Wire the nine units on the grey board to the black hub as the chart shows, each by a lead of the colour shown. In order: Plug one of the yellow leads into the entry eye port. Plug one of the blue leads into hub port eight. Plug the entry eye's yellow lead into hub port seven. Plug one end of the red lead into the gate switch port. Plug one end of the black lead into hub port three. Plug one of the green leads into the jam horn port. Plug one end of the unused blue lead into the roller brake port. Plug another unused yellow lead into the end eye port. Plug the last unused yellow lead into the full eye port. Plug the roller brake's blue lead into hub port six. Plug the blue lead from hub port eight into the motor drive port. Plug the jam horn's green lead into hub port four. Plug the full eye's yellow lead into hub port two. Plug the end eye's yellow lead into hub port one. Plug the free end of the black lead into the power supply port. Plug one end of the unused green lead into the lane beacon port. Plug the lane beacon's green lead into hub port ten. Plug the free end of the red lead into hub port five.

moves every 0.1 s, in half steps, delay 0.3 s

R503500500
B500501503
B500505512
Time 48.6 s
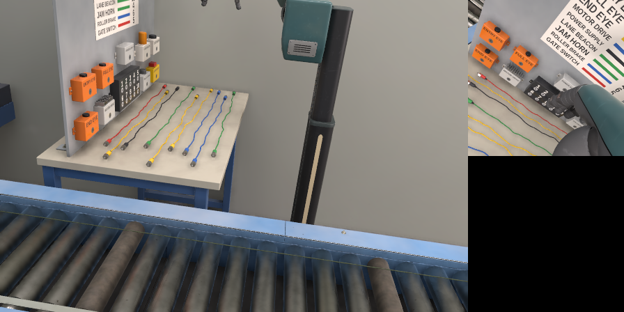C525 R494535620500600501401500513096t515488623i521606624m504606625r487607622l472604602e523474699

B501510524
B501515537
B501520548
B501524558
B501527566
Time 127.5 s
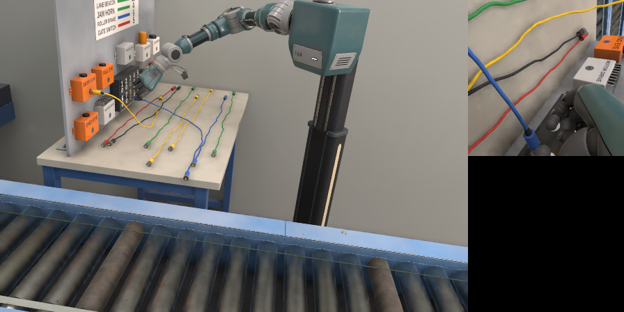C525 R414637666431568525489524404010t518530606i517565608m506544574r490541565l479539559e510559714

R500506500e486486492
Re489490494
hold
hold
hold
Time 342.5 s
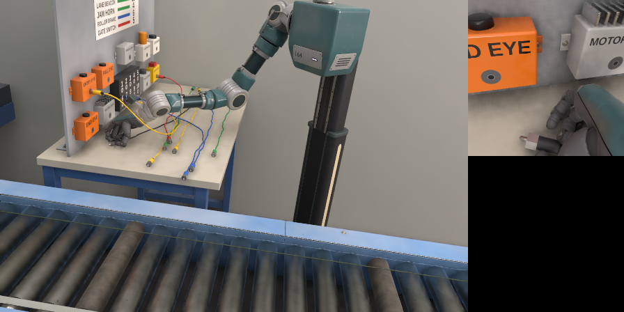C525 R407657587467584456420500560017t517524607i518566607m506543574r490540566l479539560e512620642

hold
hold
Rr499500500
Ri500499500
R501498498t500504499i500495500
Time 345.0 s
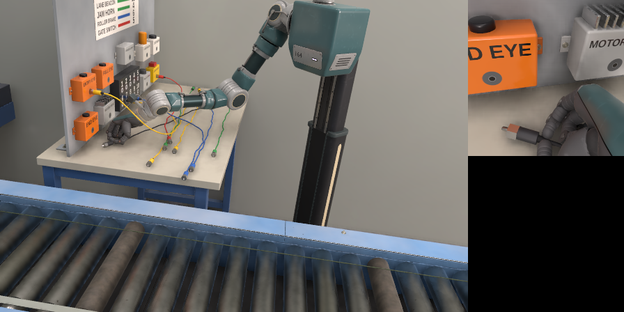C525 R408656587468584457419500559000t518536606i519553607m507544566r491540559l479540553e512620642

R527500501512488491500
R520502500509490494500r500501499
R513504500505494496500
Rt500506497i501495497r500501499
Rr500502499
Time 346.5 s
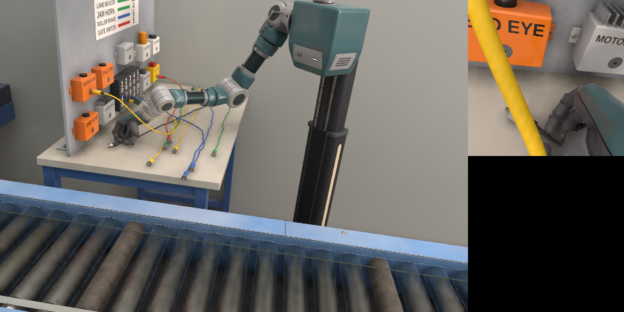C525 R415657587480591463413500549011t517528607i517566608m507543571r490540563l479539557e512619647

Ri500499500
Rm500500501
hold
hold
R503496500
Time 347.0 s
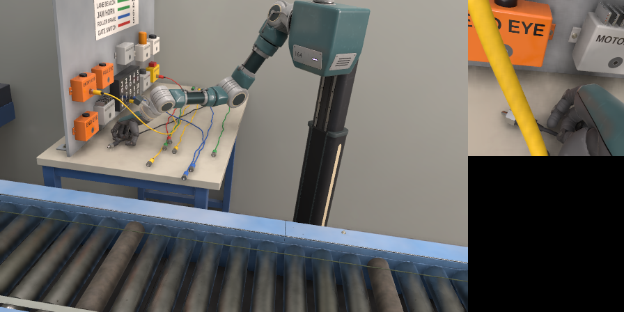C525 R415657587480591463413500549015t517526606i517568608m506544574r490540566l479539559e512619647

R503492500
R503486500
R502482501
R502484501
R503490500
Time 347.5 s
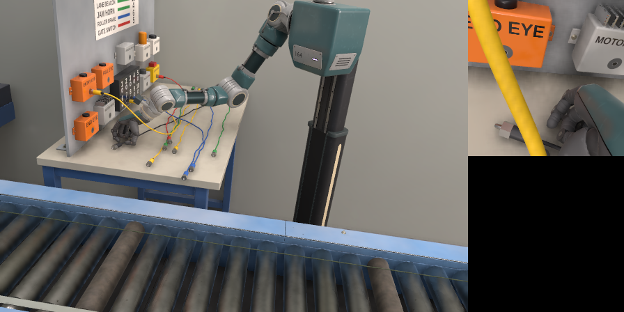C525 R415656587480591463413500549015t517526606i517568608m506543574r490540566l479539559e512619647

hold
hold
hold
hold
hold
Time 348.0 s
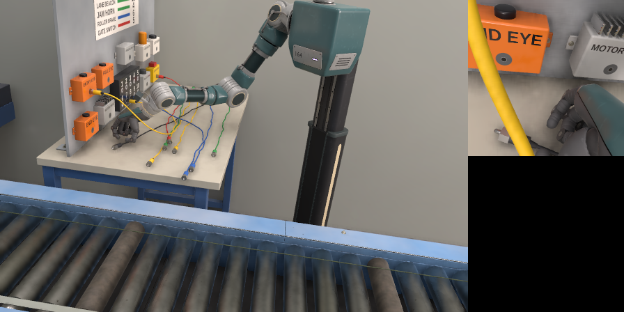C525 R415654587480591463413500549015t517526606i517568608m506543574r490540566l479539559e511619647

hold
hold
hold
hold
hold
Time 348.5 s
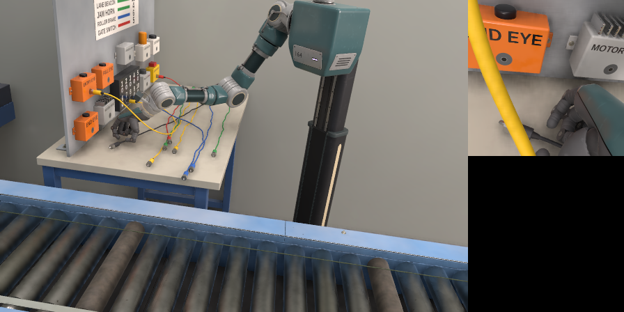C525 R415654587480591463413500549015t517526606i517568608m506543574r490540566l479539559e511619647

hold
hold
hold
hold
hold
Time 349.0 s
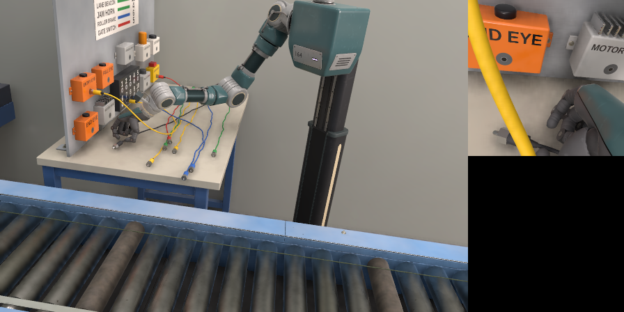C525 R415654587480591463413500549015t517526606i517568608m506543574r490540566l479539559e511619647

hold
hold
hold
hold
hold
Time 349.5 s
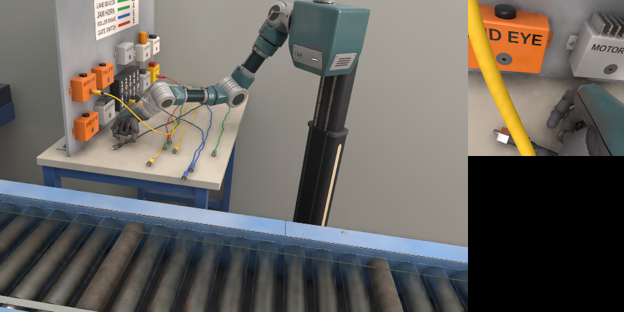C525 R415654587480591463413500549015t517526606i517568608m506543574r490540566l479539559e511619647

hold
hold
hold
hold
hold
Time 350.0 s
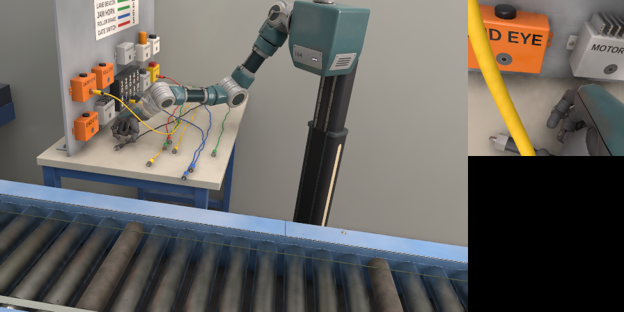C525 R415654587480591463413500549015t517526606i517568608m506543574r490540566l479539559e511619647

hold
hold
hold
hold
hold
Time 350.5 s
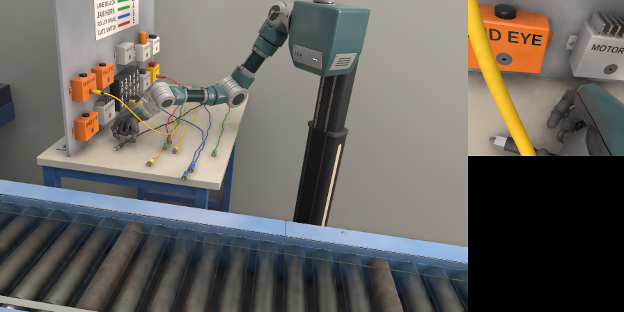C525 R415654587480591463413500549015t517526606i517568608m506543574r490540566l479539559e511619647

hold
hold
hold
hold
hold
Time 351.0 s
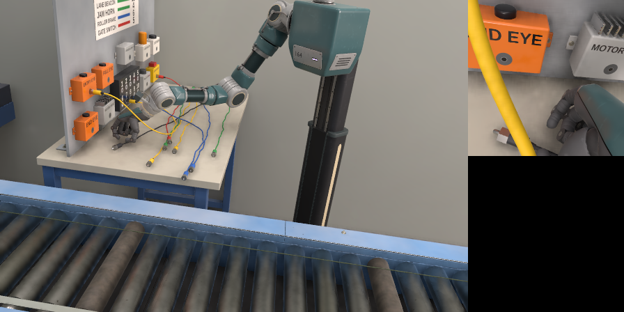C525 R415654587480591463413500549015t517526606i517568608m506543574r490540566l479539559e511619647

hold
hold
hold
hold
hold
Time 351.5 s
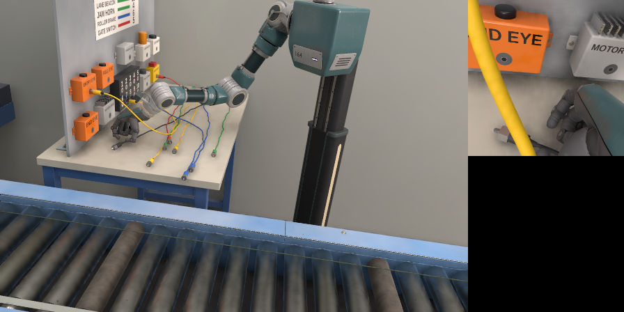C525 R415654587480591463413500549015t517526606i517568608m506543574r490540566l479539559e511619647

hold
hold
hold
hold
hold
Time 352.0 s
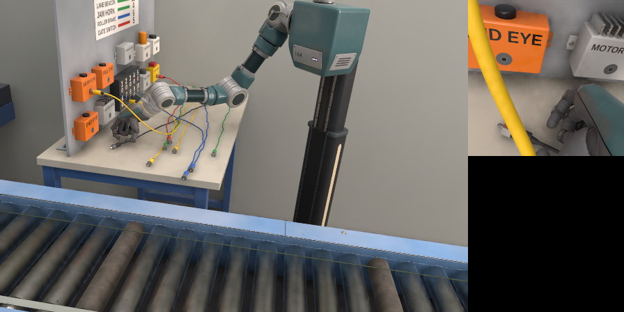C525 R415654587480591463413500549015t517526606i517568608m506543574r490540566l479539559e511619647

hold
hold
hold
R491496488500492500500t500501500i500498500
R481496475500486500500t500503500i500497499
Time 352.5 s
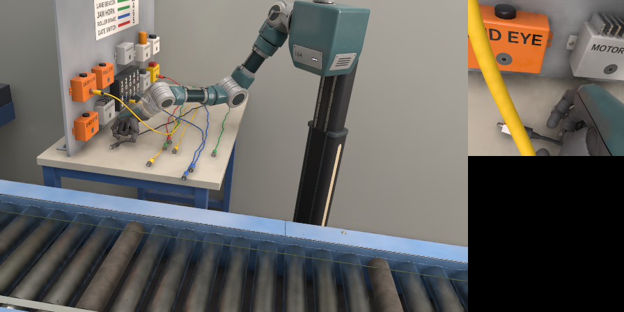C525 R415654587480591463413500549015t517526606i517568608m506543574r490540566l479539559e511619647

R476498469t500501500i500499500
R482504471500496500500
R492510481
R499516494
R503516500
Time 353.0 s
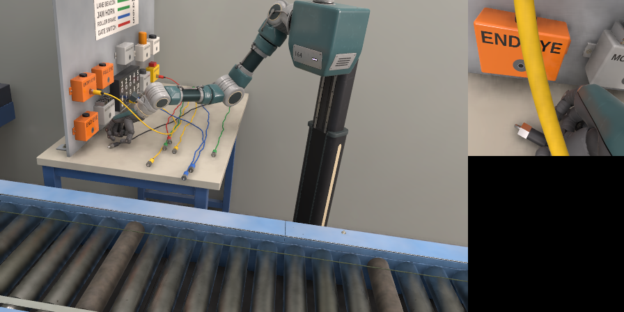C525 R411654582482591462410501543013t517528606i517567608m506543574r490540566l479539559e507617643

R503510500
R503504500
hold
hold
R503498500
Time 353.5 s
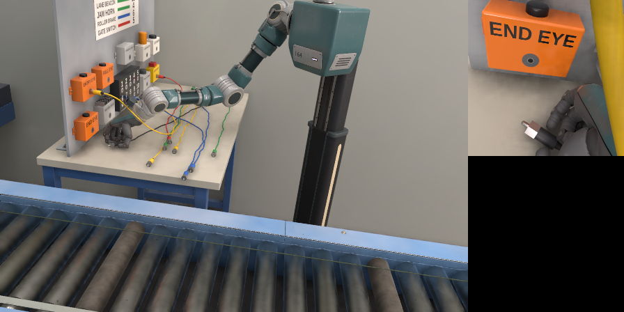C525 R410657581482591462410501543013t517527606i517567608m506543574r490540566l479539559e507617642

hold
hold
hold
hold
hold
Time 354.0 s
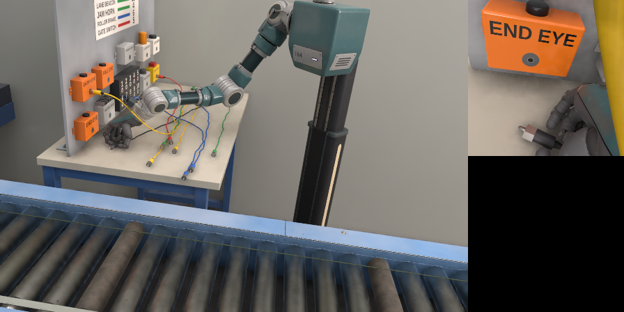C525 R410657581482591462410500543013t517527606i517567608m506543574r490540566l479539559e507617642

hold
Rt500502500i500497500
R501496498t501504500i501495500
Ri501495500
Rt500503500i500495500
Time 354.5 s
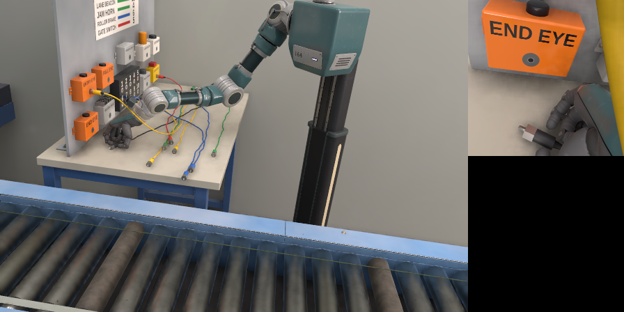C525 R410657581482591462410500543013t517527606i517566608m506543574r490540566l479539559e507617642

Rt500502500i500495500
Rt500502500i501495500
Rt500503500i501494499
Rt500501499i500497498
Rt501505497i501494496m500500497r500500498l500501498
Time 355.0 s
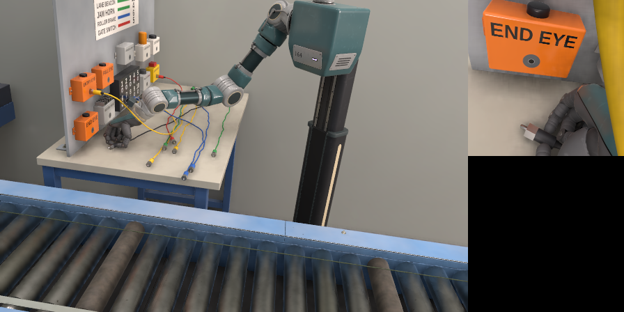C525 R410657581482591462410500543005t518532606i518559609m506543574r490540566l479539559e507617642

Rt501510495i502491494r500500497l501500497
Rt501510495i502490494m500500497l501500497
Rt501511495i502489494m500500497r500500497l501500498
Ri502488494m500500497r500500497l500500498
Rm500500497l500500498
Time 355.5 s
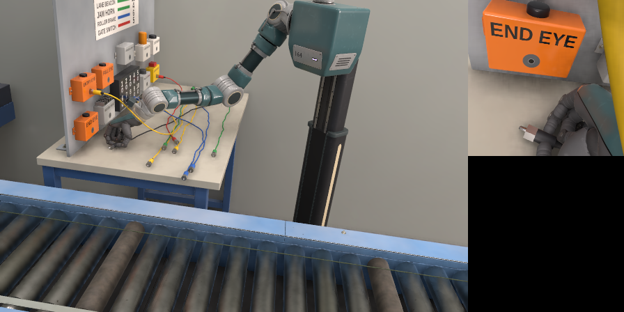C525 R410657581482591462410501543002t518534605i519558608m506544571r490540563l479539557e507617642

R503496502t502513493i503486492m500500497r500500497l500500498
R505488514t503522486i505478484m500500497l500501498
R508478529t504529479i507473477m500500497r500501498l500501498
R514472561i507473476r499501498l500501498e508502559
R522472587t504530478i507472476m500501498e517502583
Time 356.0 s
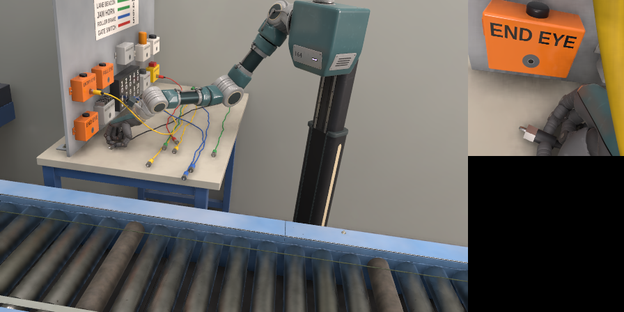C525 R411656582482591462410501543002t518534606i518557608m506544566r491540559l479540554e507617643

R528468599502504501500r500501498l500501499e525500589
R532458593502508504500t505529478l500501499
R536442575505518506500
R540430556507528508500i508470475m500501499r499501499
R544420538507536510500
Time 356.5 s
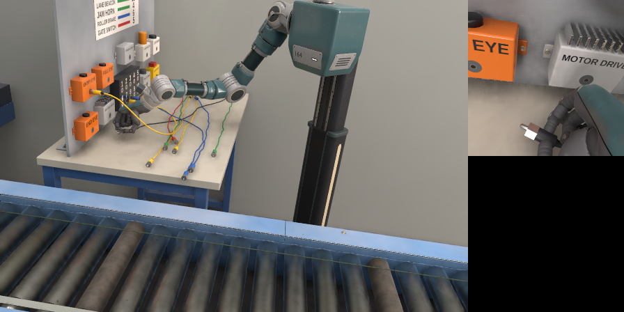C525 R416648602480591463411499546001t517536606i518558608m506545564r490542557l478541551e513617661

R547414531507538510500
R551410529506538509500
R554410528504538508500e496504482
R552414537504540508500e491500486
R548420549502540507500e491498486
